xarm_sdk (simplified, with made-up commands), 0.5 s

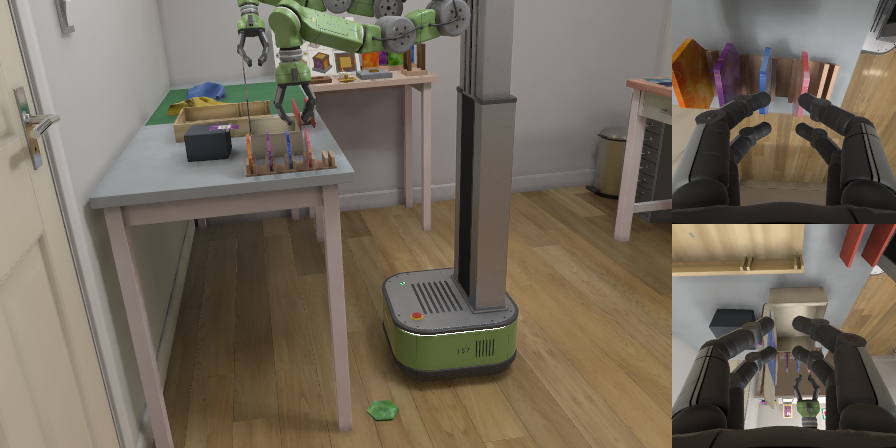R 631 -131 1141, -2 41 -91, -100 -6 0, 18, tips 18 -17 147, 18 17 147, -18 17 147, -18 -17 147. L 515 333 1034, -1 0 -100, -99 -13 1, 28, tips 18 22 146, 18 -22 147, -18 -22 146, -18 22 146. Base. Camera 538 1904 1357, -7 -92 -38, -99 9 -6
right.set_servo_cartesian([630.6, -131.2, 1140.8, 180.0, 24.0, -86.7])
right.set_gripper_position(121)
right.move_thumb(18.4, -17.3, 146.8)
right.move_index(18.4, 16.7, 146.9)
right.move_middle(-18.4, 16.7, 146.9)
right.move_ring(-18.4, -16.7, 146.9)
left.set_servo_cartesian([514.7, 332.6, 1034.2, 179.4, 0.0, -82.6])
left.set_gripper_position(186)
left.move_thumb(18.4, 21.9, 146.3)
left.move_index(18.4, -21.7, 146.9)
left.move_middle(-18.4, -21.8, 146.4)
left.move_ring(-18.4, 21.6, 146.5)
base.move(0.0, 0.0, 0.0)

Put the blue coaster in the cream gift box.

right.set_servo_cartesian([629.5, -131.4, 1141.6, 180.0, 24.1, -86.7])
right.move_thumb(18.4, -17.2, 146.9)
right.move_index(18.4, 17.0, 147.0)
right.move_middle(-18.4, 16.1, 146.4)
right.move_ring(-18.4, -17.1, 147.0)
left.set_servo_cartesian([544.5, 327.2, 1012.8, 180.2, 0.3, -86.7])
left.set_gripper_position(187)
left.move_thumb(18.4, 22.0, 146.2)
left.move_index(18.4, -21.8, 146.8)
left.move_middle(-18.4, -21.9, 146.3)
left.move_ring(-18.4, 21.7, 146.4)
base.move(0.0, -0.1, 0.0)
